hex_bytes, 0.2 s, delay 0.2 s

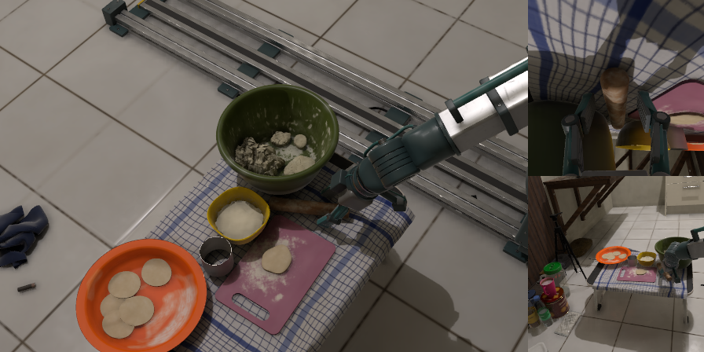R 63 1145 703, -48 86 15, -17 8 -98, 54. Camera 1448, -5 82 56, 100 6 0

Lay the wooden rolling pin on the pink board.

8008008008008008006F4
